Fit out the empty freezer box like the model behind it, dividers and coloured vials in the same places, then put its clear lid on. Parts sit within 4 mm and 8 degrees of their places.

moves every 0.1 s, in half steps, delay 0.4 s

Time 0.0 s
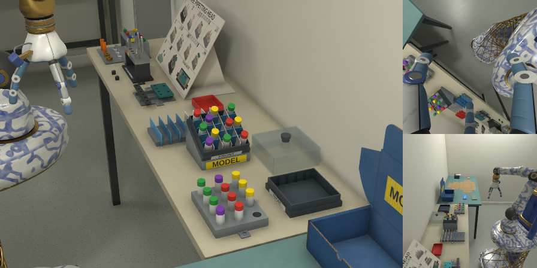C528 R416625535501600500440501580142t500418647i571541647m429541647e345552574

hold
B502497500
B506488500
B512476500
B519465500
B524457500
B528449500
B530444500
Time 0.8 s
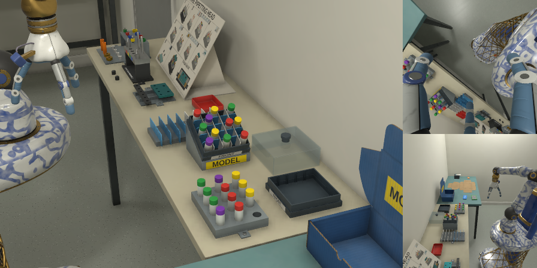C528 R421624533501600500440501580142t500418647i571541647m429541647e349552571

B530443500
B530444500
B528447500
B525453500
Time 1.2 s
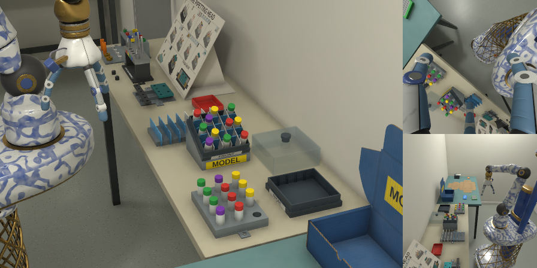C528 R446625522501600500440501580142t500418647i571541647m429541647e371552562

B520462500
B515473500
B508485500
hold
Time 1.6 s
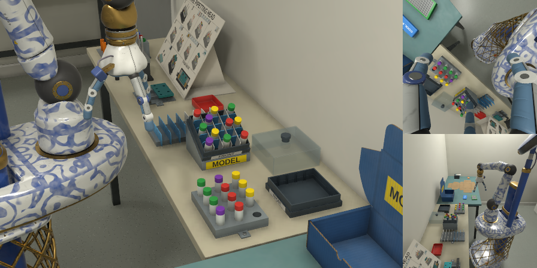C528 R466625513501600500440500580142t500418647i571541647m429541647e394552551

hold
hold
hold
hold
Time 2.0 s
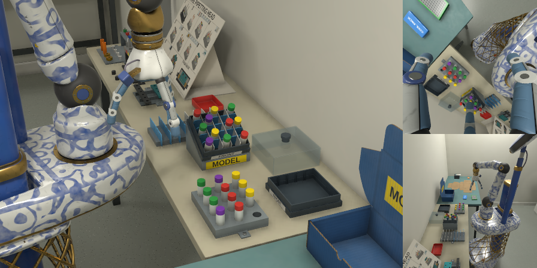C528 R473625509501600500440501580142t500418647i571541647m429541647e402552547

hold
R505478509500504500500t500502500i498499500m502499500
R512460521500510500500t500508500i493496500m507496500
R527466548500520500500t500512500i490494500m510494500
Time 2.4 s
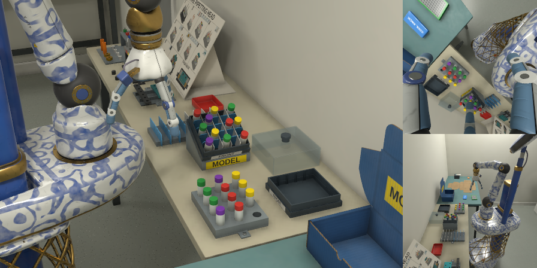C528 R473625509501600500440501580142t500418647i571541647m429541647e401552547

R545486575500530500500t500511500i491495500m509495500
R552498587500536500500t500508500i491495500m509495500
R551500588500538500500t500506500i491495500m509495500
R545500588503538500500t500505500i491495500m509495500
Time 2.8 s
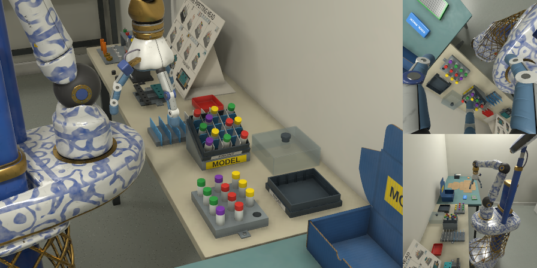C528 R476619514501600500446501584131t500426647i564537647m436537647e402552549

R541500589503538500500t500506500i491495500m509495500
R534500589502538499500t500507500i491495500m509495500
R526500590502538499500t500507500i491494500m509495500
R518500587502538499500t500508500i490494500m510494500
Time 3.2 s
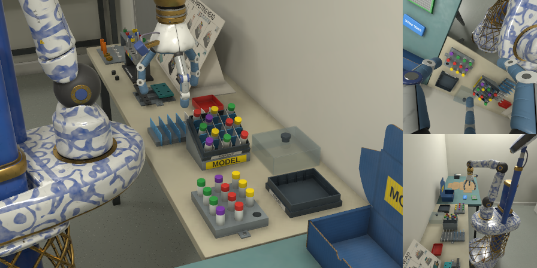C528 R487619535500600499474501596105t500437647i551530647m449530647e408550553

R514500585502538499500t500508500i490494500m510494500
R507500586502538499500t500508500i489494500m510494500
R503500584503538500500t500508500i489494500m511494500
R499500582503538500500t500511499i489494499m511494499
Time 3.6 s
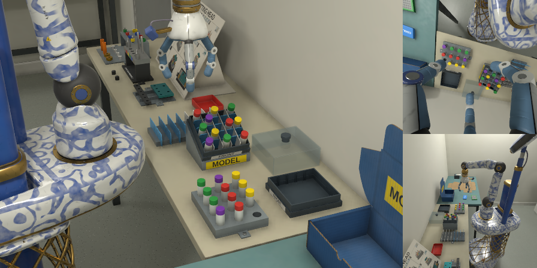C528 R492619554500600499501501600081t500446647i540523647m460523647e411549556

R494502583502538499500t500512499i488493499m511493499
R490508584500538500500t500512500i489494500m511493500
R486516583501538502500t500512500i490494500m510494500
R483528582503538500500t500512500i496497500m506497500
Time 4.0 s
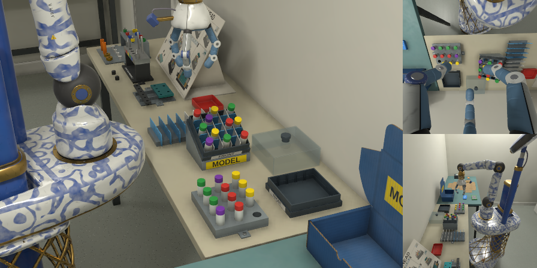C528 R493619571500600499529501596054t500458647i527516647m473516647e413548558

R476538580502538499500t500512500i495497500m505497500
R471550580502536499500t500512500m504498500
R465560577502536499500t500502499i494497498m506497498
R463572571503534500500t500509495i484491492m515491492
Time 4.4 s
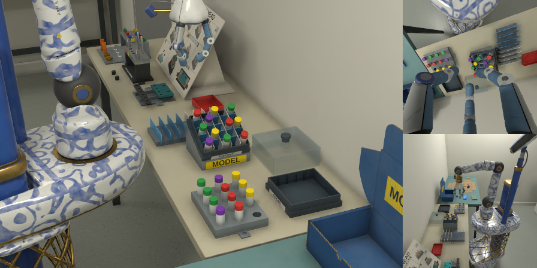C528 R490622587500600499551501586029t500472647i517510647m482510647e414548560

R459578563503530500500t500501500i499500500m501500500
R458582556501528502500t500507498i495497497m505497497
R457586552500526500500t500510496i489494493m511494493
R457588552502524499500t500499502i505503503m495503503
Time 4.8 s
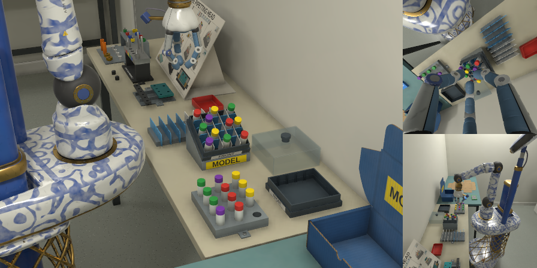C528 R483635604500600499572500569011t500482645i510506644m490506644e417548563

R456586550502524499500i508505504
R456584550503524500500
R459586550503524500500
R464588544503522500500
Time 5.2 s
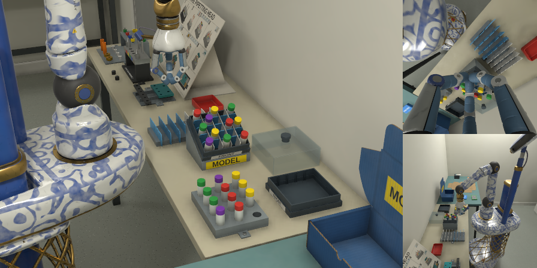C528 R474653615500600499584500554001t500489643i507503643m493503643e424548568

R470586536502518499500
R481572521
R494552508
R499526498503500500500
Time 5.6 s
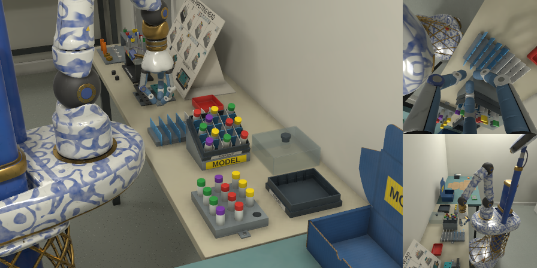C528 R465671626500600499592500539015t500484647i514508646m487508647e436549578

R500510497
hold
R502500499500500500500
hold
